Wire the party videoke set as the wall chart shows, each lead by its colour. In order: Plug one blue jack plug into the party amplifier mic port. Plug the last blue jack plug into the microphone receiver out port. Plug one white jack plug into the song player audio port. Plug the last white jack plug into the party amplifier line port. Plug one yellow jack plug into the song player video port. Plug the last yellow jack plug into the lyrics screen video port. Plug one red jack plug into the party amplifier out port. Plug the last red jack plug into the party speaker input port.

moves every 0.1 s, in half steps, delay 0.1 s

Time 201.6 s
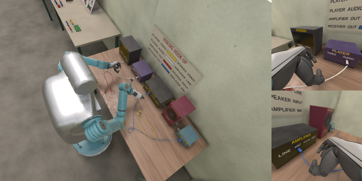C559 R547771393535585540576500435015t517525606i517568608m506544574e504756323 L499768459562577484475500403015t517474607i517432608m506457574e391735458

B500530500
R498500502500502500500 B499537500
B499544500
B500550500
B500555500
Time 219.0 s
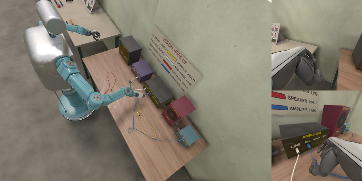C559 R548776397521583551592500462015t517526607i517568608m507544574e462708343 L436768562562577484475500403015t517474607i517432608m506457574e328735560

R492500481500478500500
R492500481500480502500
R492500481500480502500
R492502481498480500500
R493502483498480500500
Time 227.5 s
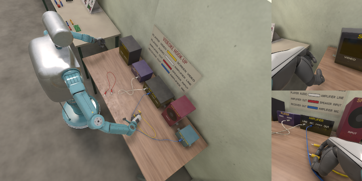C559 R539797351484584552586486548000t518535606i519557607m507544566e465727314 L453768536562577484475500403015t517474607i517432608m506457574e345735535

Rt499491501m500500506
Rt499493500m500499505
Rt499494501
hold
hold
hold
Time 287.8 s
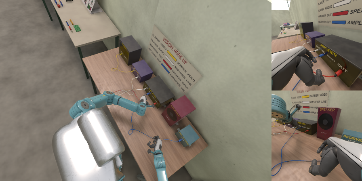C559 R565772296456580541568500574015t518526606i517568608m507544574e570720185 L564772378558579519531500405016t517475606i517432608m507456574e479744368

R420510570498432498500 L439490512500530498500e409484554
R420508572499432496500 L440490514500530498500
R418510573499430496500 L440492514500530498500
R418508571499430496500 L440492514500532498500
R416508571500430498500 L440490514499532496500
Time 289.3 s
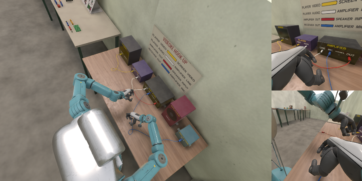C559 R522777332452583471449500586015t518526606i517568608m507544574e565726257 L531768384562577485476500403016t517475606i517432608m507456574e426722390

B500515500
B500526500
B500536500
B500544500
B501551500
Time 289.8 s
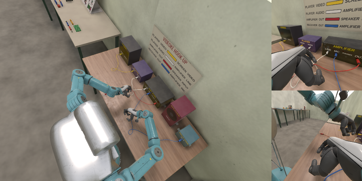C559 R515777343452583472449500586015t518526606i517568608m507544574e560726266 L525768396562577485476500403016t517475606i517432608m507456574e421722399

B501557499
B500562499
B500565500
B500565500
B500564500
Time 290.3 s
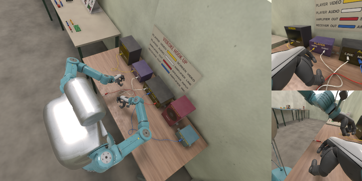C559 R498777372452583472450500586015t518526606i517568608m507544574e543726294 L507768425562577485476500403016t517475606i517432608m507456574e404722427

B501561500
B501556500
B500551500
B500544499
B500535499
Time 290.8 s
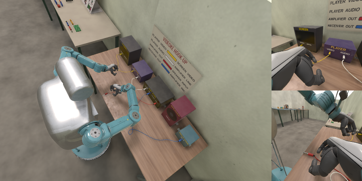C559 R482778400452583471450501586015t518526606i517568608m507544574e526726322 L491768452562577485476500403016t517475606i517432608m507456574e388722455

B500525500
B500515500
hold
hold
hold
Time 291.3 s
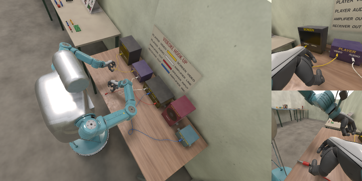C559 R477777408452583471450501586015t518526606i517568608m507544574e520726332 L486768460562576484476500403016t517475606i517432608m507456574e381722466

hold
hold
hold
hold
R499516504
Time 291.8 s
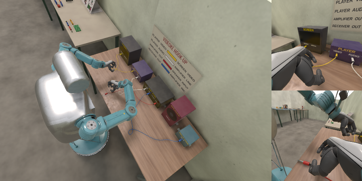C559 R477777408452583472450500586015t518526606i517568608m507544574e520726332 L486768460562577485476500403016t517475606i517432608m507456574e382722466

R498528509
R497522507
R498510502
R500504500
hold
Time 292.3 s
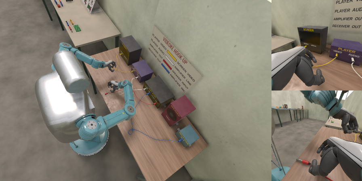C559 R477782409452583472450500586015t518526606i517568608m507544574e518728334 L486768460562577485476500403016t517475606i517432608m507456574e382722466

hold
R500500500500502502500
hold
R498502498500500500500
R488512492500496500500
R475528485500492500500
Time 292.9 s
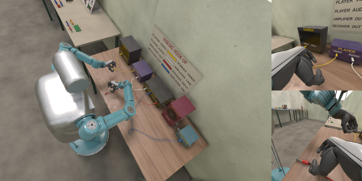C559 R476782409451583472450500587015t518526606i517568608m507544574e518729333 L486768460562577485476500403016t517475606i517432608m507456574e382722466

R465546478500490500500
R461560475500490500500
R472556481500492500500
R486542490
R495524497
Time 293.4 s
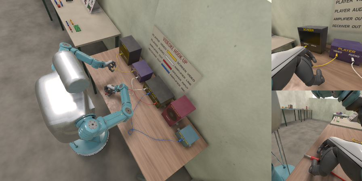C559 R468794404453583468444500583015t518526606i517568608m507544574e513736333 L486768460562577485476500403016t517475606i517432608m507456574e382722466

R500510500
hold
R500502500m500499501
hold
hold
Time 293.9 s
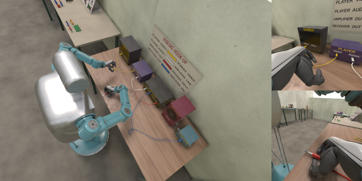C559 R468797404454583468443500582015t518526606i517568608m507544574e512737333 L486768460562577485476500403016t517475606i517432608m507456574e382722466

Rm499500501
Rt500505500i500495500
R500500500502502500500m500500501
R502500500502504500500i501495500
R502502498500506502500t500502500i501495500e510496490
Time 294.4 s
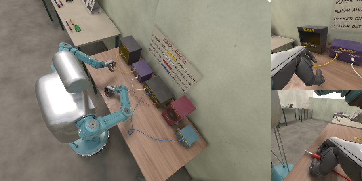C559 R468797404454583469444500583010t518529607i517565608m506543574e512737333 L486768460562577485476500403016t517475606i517432608m507456574e382722466

R502502498500508502500i501495500e510498490
R504502499500510500500t500502500i500495500
R502502500502508500500t500503500i500495500
R502502498502506502500t500504500i500497500
Rt500502499i501497498m500500499
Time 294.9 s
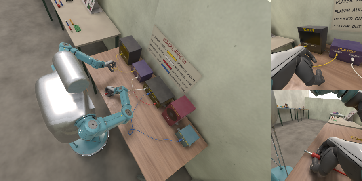C559 R468797404451583473450499586003t518532607i518558608m506543574e514737330 L486768460562577485476500403016t517475606i517432608m507456574e382722466

Rt500505497i501494496m500500497
Rt501507495i502491494
Rt500507496m500500497
Rt500505498i501493497m500500497
Rt500503499i501494498m500500497
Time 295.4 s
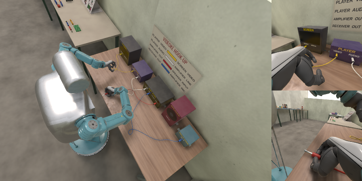C559 R469798403450583474451498587001t518534605i519557607m506543571e514737329 L486768460562577485476500403016t517475606i517432608m507456574e382722466

Ri501495498m500500497
R506488497500504500500m500500497
R517466491498512500500m500500497
R540454476498530500500m500500497
R569456458500550500500
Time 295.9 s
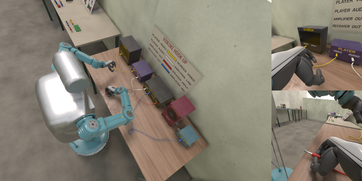C559 R470794403449583476454498589002t518534606i519558608m506543566e517736326 L486768460562577484476500403016t517475606i517432608m507456574e382722466

R587462446500562500500i501494497m500501498e564458378
R591472444498566502500e550454378
R589482444499568504500t500504498i501493496m500501499e532458384
R589488442501568504500t500505498i501492496m500501499e517470387
R587488442500566502500t500504498i501493496e497492389
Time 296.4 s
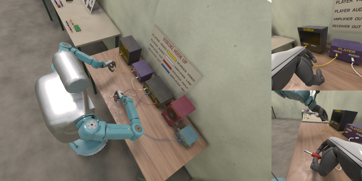C559 R492785390444583506508499600002t518534606i519558608m506544563e531725296 L486768460562577484476500403016t517475606i517432608m507456574e381722466

R587492444498566502500t500503499i501494497
R589496446498568502500t500504498
R591500446500568502500t500505497i501493496
R591500444500568500500t500506497i501492496
R591502444500570500500t500507497i501491495
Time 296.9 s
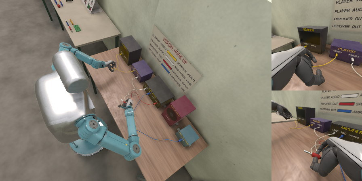C559 R516783376456581538565499576002t518534606i519557608m506545563e524728268 L486768460562577484476500403016t517475606i517432608m507456574e381722466

R589502446502570500500t501508496i502490494
R589504446502568500500
R589506446500568502500e476514482
R589506446500570502500e485514495
R590506448500570500500
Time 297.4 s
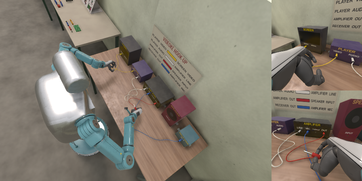C559 R541783361487581557597500523002t518534606i520557608m506545563e515733256 L486768460562577485476500403016t517475606i517432608m507456574e381722466

R590508448500568500500
R588508448500568500500
R588510448500570500500
R588510448500570500500e507526546
R588510450500568500500
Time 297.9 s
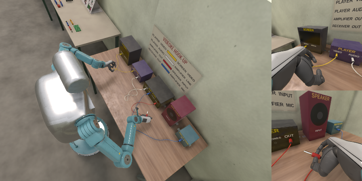C559 R567785346524580555592500460002t518534606i520557608m506545563e512740260 L486768460562577485476500403016t517475606i517432608m507456574e382722466

R583510455500564500500
R570510462500556502500
R554508471500542502500
R535506481498530500500
R520502488498518500500t501506497i500491495
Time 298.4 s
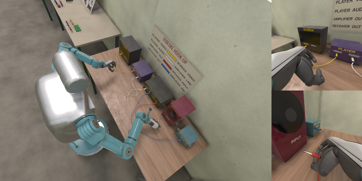C559 R588787333548580536559501419002t518534606i520557608m506545563e515745273 L486768460562577485476500403016t517475606i517432608m507456574e382722466

R511502496500508500500t501503499i500494497
R506500499500504500500t501502499i500495497
Ri501495498
hold
hold
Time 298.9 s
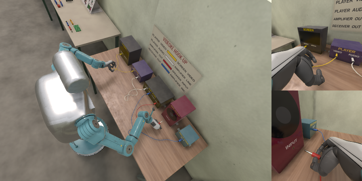C559 R591787331552580531551500414003t519534606i518557608m506545563e516745277 L486768460562577485476500403016t517475606i517432608m507456574e382722466

hold
hold
R509502504497500505500
R518502511494500511500
R530500519489502518500e527482546
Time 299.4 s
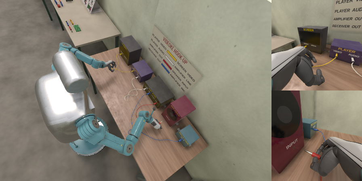C559 R592787332550582529551500414003t519534606i518557608m506545563e516745278 L486768460562577485476500403016t517475606i517432608m507456574e382722466

R537498521488502521500e532476559
R534500520489500516500t500503499i501494497
R525500515494500509500t499504498i501493496
R514500508497500505500t499503498i501494496
R507500503t500503499i501495497
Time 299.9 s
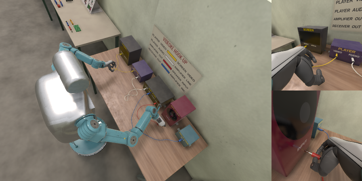C559 R600787336538590522550500414003t518533606i518557608m506545563e522740291 L486768460562577485476500403016t517475606i517432608m507456574e382722466

hold
hold
hold
R500498500
R502498502500502500500
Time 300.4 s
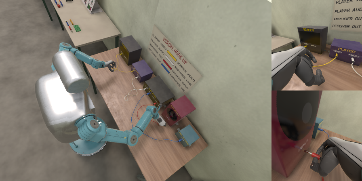C559 R600787337537590522550500414003t518533607i518557608m506545563e523740292 L486768460562577485476500403016t517475606i517432608m507456574e382722466

R505498503
R507498505500502500500
R509498504
R509500506
R509500506
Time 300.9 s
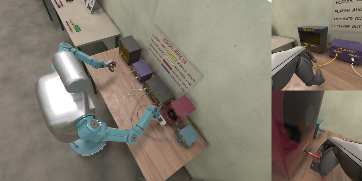C559 R602787338538590521549500413003t518533607i518557608m506545563e523739294 L486768460562577485476500403016t517475606i517432608m507456574e382722466

R507500505
hold
hold
Rt500504498
R502500500503500495500t500507497i501492496m500500501
R504500501508500486500t500508496i502491495
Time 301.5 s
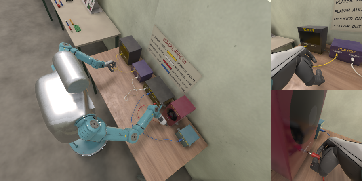C559 R603787338538590521549500413003t518533607i518557608m506545563e524739296 L486768460562577485476500403016t517475606i517432608m507456574e382722466

R505500503512500479500t501509496i502490495
R505500505512500479500
R507500507510500486500t501510495i502489494m500500499
R512498508505500493500t502512494i503488493
R514498510t502514493i503486492
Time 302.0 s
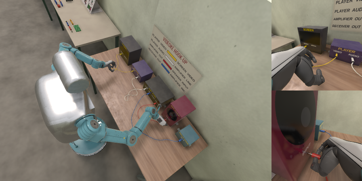C559 R604787339550582528549500413002t517534606i519557608m506545563e521742292 L486768460562577485476500403016t517475606i517432608m507456574e382722466

R512498512t503516492i504484490
R510498510t503518491i504483489
R512496512t503518490i504482488
R515496515
R516494517t504518490
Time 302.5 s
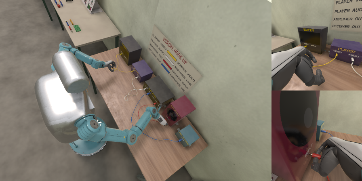C559 R606787340551581528548500413001t516534606i519556607m506545562e522741294 L486767460563577485476500403016t517475606i517432608m507456574e382722466

R518494519
R521494522
hold
R509494515
hold
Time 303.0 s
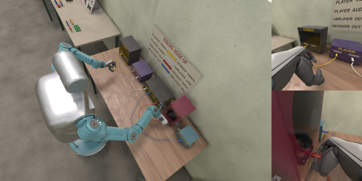C559 R609787341551581528548500412001t516535605i519557608m506545562e522740298 L486768460562577485476500403016t517475606i517432608m507456574e382722466

hold
R503496507t503516491i504483490
R501496504t501508496i501492496
Rt500499500i500499500
Ri500501500
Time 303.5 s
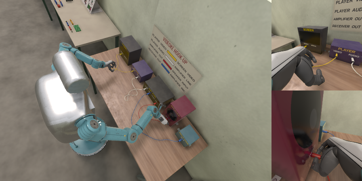C559 R609787341551581529549500413002t517534606i518557608m506545562e522741297 L486768460562577485476500403016t517475606i517432608m507456574e382722466

R501496504t500498500i500501499
Rt500498500i500501499
Rt500496499i500502499
R498498502t500494500i499507499m500499505
Rt501497500i499508499m500498507
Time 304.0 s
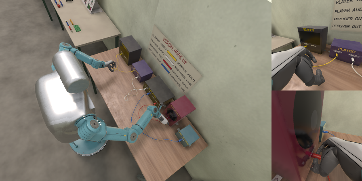C559 R609786342551581529549500413008t516530605i518561608m506545563e522741297 L486768460562577485476500403016t517475606i517432608m507456574e381722466

Rt501499501i499504500m500499508
Rm500500506
Ri500499501m500500504
R493490495t499493501i499506500
R482470489t499490501i499510500m500500503e504494467
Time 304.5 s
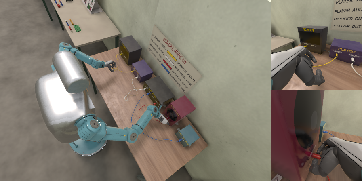C559 R608786342551581529549500413012t517528606i517567608m506543573e522741297 L486768460562577485476500403016t517475606i517432608m507456574e382722466

R465454478t498491501
R445442466t499495499m500500501
R428446457t500498499
R421456448
R425468451e482496426
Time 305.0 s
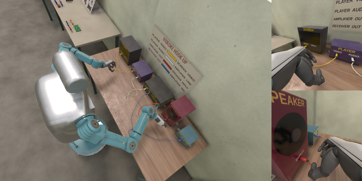C559 R595773334551581529549500413027t516517607i516576608m506543575e521740282 L486768460562577484476500403016t517475606i517432608m507456574e382722466

R440478463e487492443
R461488477
R481496487
hold
R498500498
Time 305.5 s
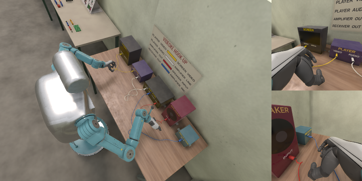C559 R583769327551581529549500413028t516517606i516577608m506543575e518740269 L486768460562577484476500403016t517475606i517432608m507456574e381722466

hold
R500500500
hold
hold
hold
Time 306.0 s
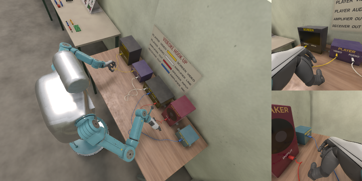C559 R583769326551581529549500413028t516517606i516577608m506543575e517740269 L486768460562577485476500403016t517475606i517432608m507456574e382722466

hold
hold
hold
hold
hold
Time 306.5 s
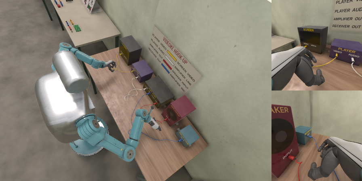C559 R583769327551581529549500413028t516517606i516577608m506543575e518740269 L486768460562577485476500403016t517475606i517432608m507456574e382722466

done
